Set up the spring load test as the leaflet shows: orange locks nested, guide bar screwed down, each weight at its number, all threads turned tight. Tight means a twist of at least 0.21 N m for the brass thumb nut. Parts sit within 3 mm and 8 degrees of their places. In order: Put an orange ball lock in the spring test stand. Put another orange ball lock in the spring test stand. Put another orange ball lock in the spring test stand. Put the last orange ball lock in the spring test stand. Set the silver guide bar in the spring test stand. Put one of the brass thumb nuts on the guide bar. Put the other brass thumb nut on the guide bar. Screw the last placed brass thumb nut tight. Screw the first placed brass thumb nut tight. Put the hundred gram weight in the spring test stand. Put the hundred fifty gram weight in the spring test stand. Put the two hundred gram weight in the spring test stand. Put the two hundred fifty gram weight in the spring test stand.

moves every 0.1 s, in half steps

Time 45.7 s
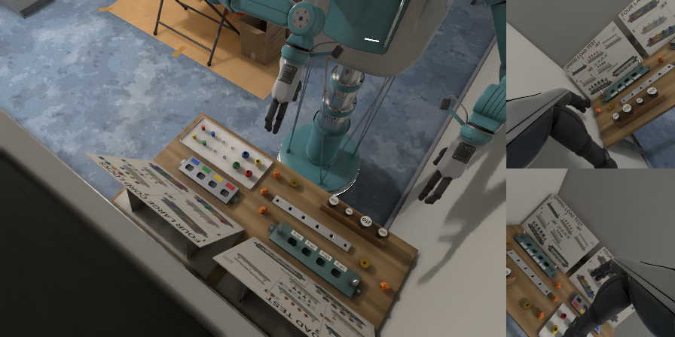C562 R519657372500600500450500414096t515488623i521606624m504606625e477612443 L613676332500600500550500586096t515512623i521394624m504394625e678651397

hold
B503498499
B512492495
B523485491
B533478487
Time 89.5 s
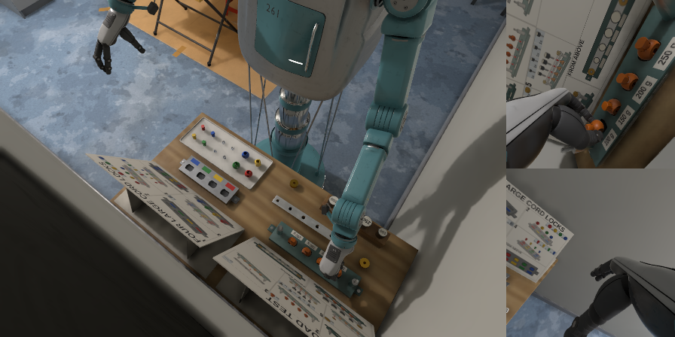C562 R405657422500600500426500432096t515488623i521606624m504606625e420598511 L559732285539591483561489579006t515468625i515439626m506455563e588665373

hold
hold
L500500500
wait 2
L499504502
L499510502
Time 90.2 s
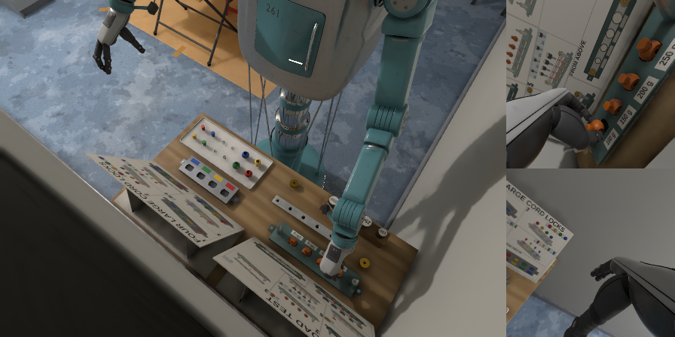C562 R405657422500600500426500432096t515488623i521606624m504606625e420598511 L560732286539591483561489579006t515468625i515439626m506455563e588665373

L499516502
L498518499
L498512499
L499506502502500499500
hold
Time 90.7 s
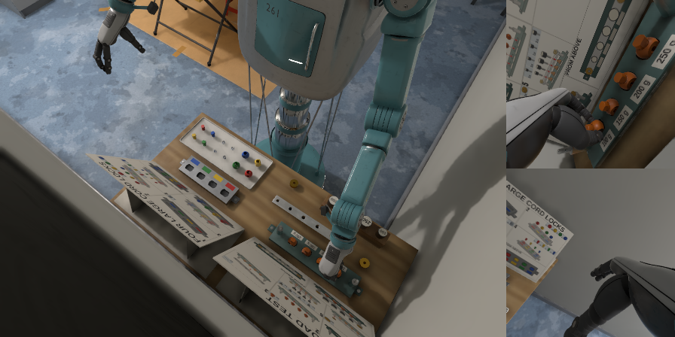C562 R405657422500600500426500432096t515488623i521606624m504606625e420598511 L559734285539591483560488579006t515469625i515439625m506455563e587665372

hold
L501500502
L501492502
L500486500
L500484500
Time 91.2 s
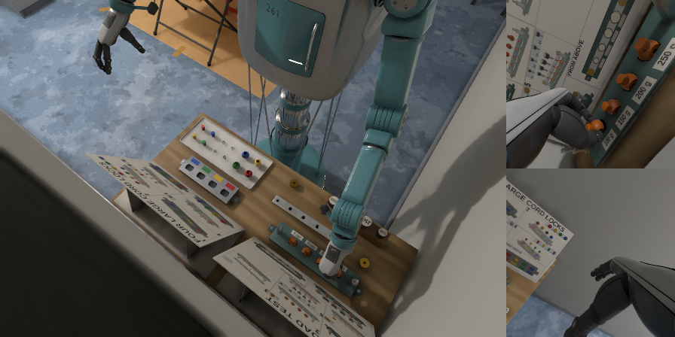C562 R405657422500600500426500432096t515488623i521606624m504606625e420598511 L559732286539591484561488579006t515468625i515439626m506455563e588665373

L500490500
hold
hold
hold
L502506501
L502512499501502502500
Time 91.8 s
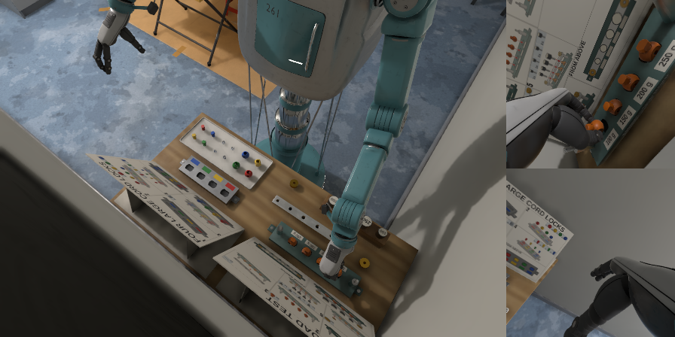C562 R405657422500600500426500432096t515488623i521606624m504606625e420598511 L560732286539591484560488579006t515468625i515439626m506455563e588665373

L501516498
L500516500500500500500
L499512502
L499508502
hold
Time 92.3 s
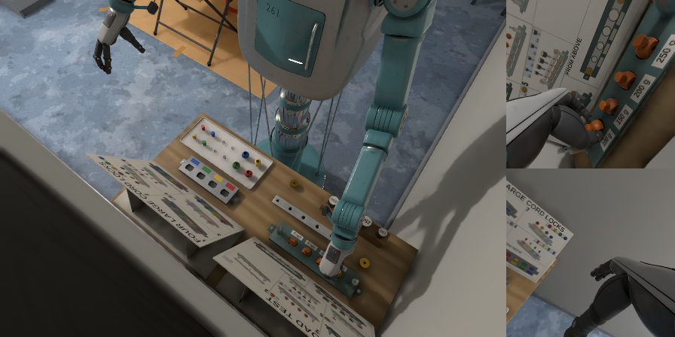C562 R405657422500600500426500432096t515488623i521606624m504606625e420598511 L560734285539591483561488578006t515468625i515439625m506455563e587664372

hold
L499500502
L499494502
L500488500
L500484500
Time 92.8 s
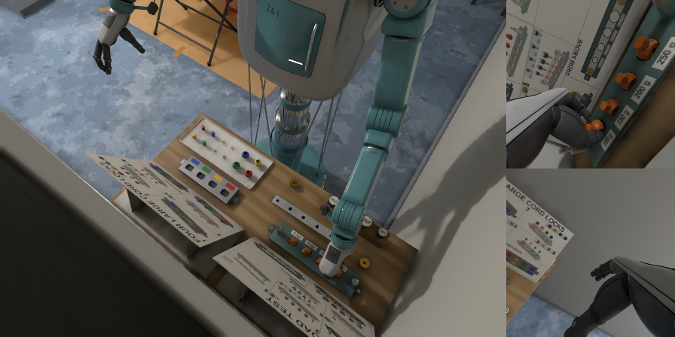C562 R405657422500600500426500432096t515488623i521606624m504606625e420598511 L559733285538591484561488578006t515468625i516439626m506455563e588664372

L502490501
L502496501
hold
hold
L498506499
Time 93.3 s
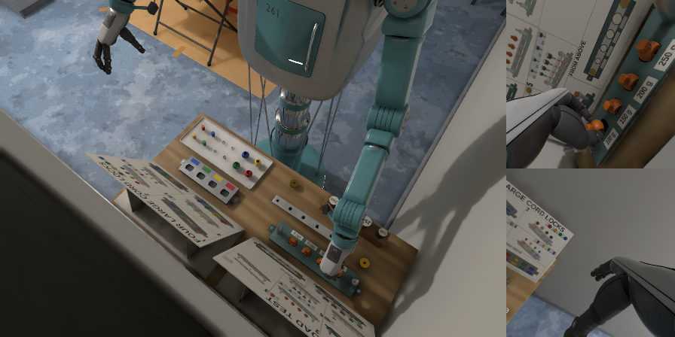C562 R405657422500600500426500432096t515488623i521606624m504606625e420598511 L560731286539591484561488578006t515468625i516439626m506455563e589665372

L498510499502500501500
L498514499
L501516498
L500512500
hold
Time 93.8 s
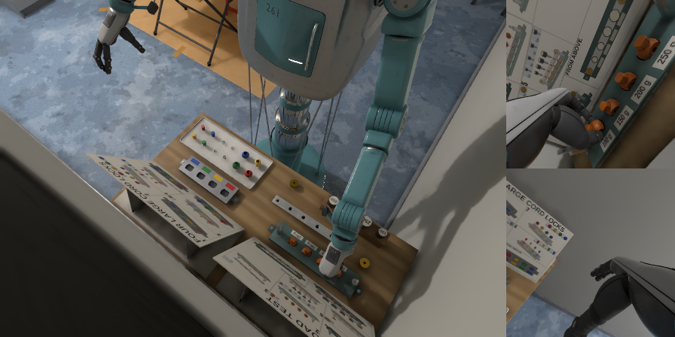C562 R405657422500600500426500432096t515488623i521606624m504606625e420598511 L559734285538591484561488578006t515469625i516440625m506455563e587664371

hold
L501500502
L501494502
L500488500
L501484498
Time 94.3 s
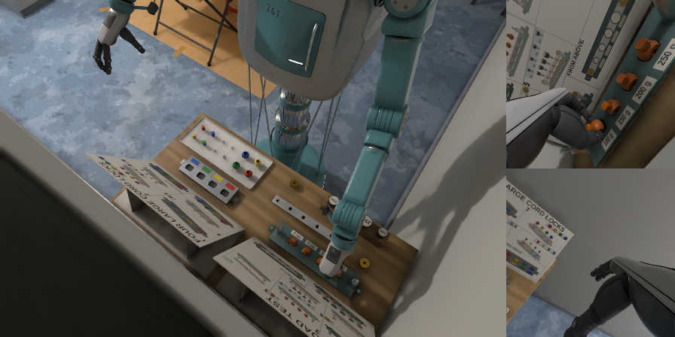C562 R405657422500600500426500432096t515488623i521606624m504606625e420598511 L559732285538591485561487578006t515468625i516439626m506455563e588664372

L500490500
L500496500
hold
hold
L500504500
L500510500501500498500
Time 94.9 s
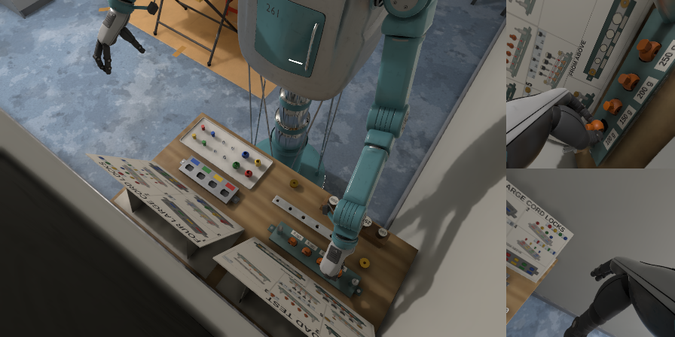C562 R405657422500600500426500432096t515488623i521606624m504606625e420598511 L560732285538591485561487578006t515468625i516439626m506455563e588664372

L500514500
L500512500
L500508500
hold
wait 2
Lt500496499i500503499
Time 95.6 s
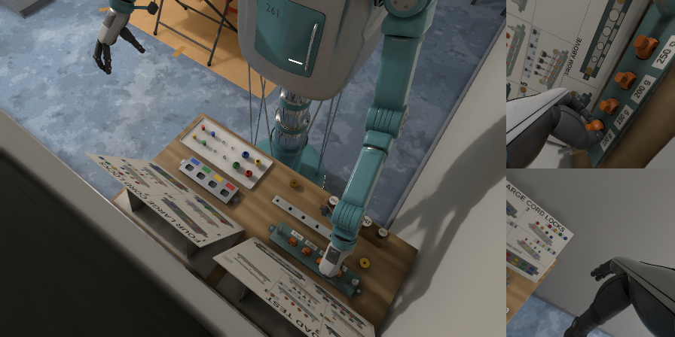C562 R405657422500600500426500432096t515488623i521606624m504606625e420598511 L560734285539591485561487578006t515468625i515439625m506455563e587664371

L500504500t500499500i500499500
Lt500501500
Lt500501500i500498500
L500502500t500502499i500497500
Lt500502499i499495500
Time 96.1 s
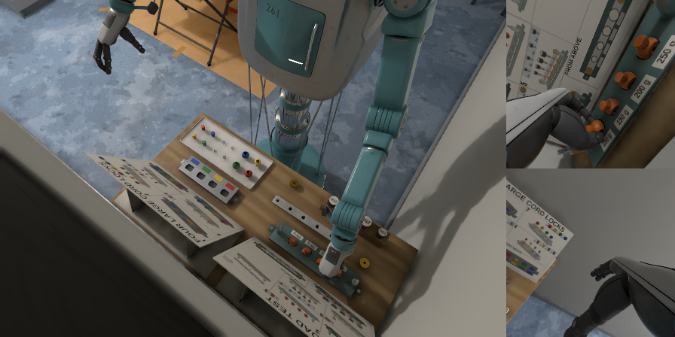C562 R405657422500600500426500432096t515488623i521606624m504606625e420598511 L560734285539591485561487578010t515471625i516439625m506455563e587664371

L499500502t500506500i499491501m500502503
Lt500505500i499490501m500500504
Lt500503500i500491500m500501507
Li500493500m500500504
hold
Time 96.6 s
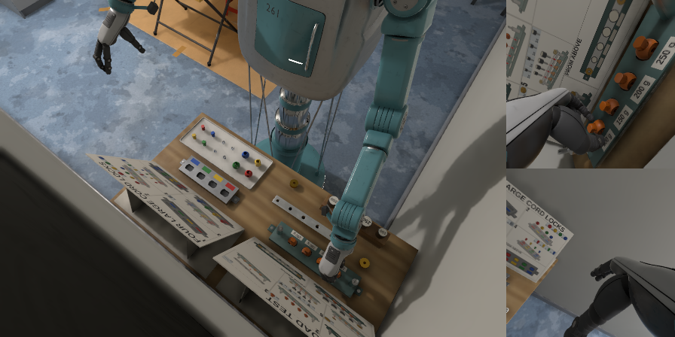C562 R405657422500600500426500432096t515488623i521606624m504606625e420598511 L559734286539591485561487578018t515476624i515429625m506456570e587664372

L502494499m500500502
L502486501i500498501
L501472498i500502500m500500504
L500462500i500504500
L500466500i500504500
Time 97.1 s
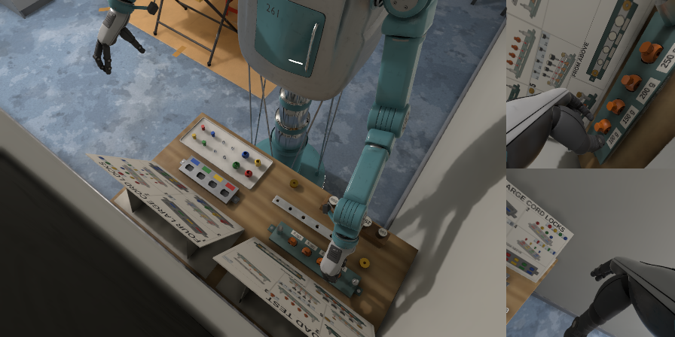C562 R405657422500600500426500432096t515488623i521606624m504606625e420598511 L560728285539591485561487578019t515476624i515428625m507456573e589664372

L500478500
hold
hold
L500500500
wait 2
Lt500503501i501495501m499500505
Lt500514502i502485502m499495523
